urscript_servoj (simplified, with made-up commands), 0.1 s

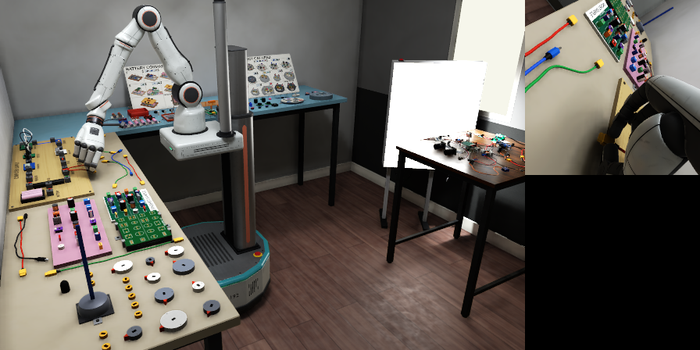R joints -1 18 132 -82 -45 25, 538 152 871, 38 4 -92, 9 99 8, 2, tips 24 49 155, 27 80 157, 9 64 89, -14 60 80, -31 59 73. Torso joints 529. Base. Camera 618 1889 1516, -41 -83 -39, -89 45 -2
servoj([-0.0176, 0.3083, 2.2968, -1.4287, -0.7804, 0.4440])
rq_move(252)
set_thumb([0.024, 0.049, 0.155])
set_index([0.027, 0.080, 0.157])
set_middle([0.009, 0.064, 0.089])
set_ring([-0.014, 0.060, 0.080])
set_little([-0.031, 0.059, 0.073])
set_torso([0.529])
set_base([0.000, 0.000, 0.0000])

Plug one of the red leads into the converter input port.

servoj([-0.0091, 0.3668, 2.2416, -1.5194, -0.8048, 0.4896])
rq_move(255)
set_thumb([0.025, 0.055, 0.153])
set_index([0.027, 0.075, 0.154])
set_ring([-0.014, 0.061, 0.079])
set_little([-0.030, 0.059, 0.073])
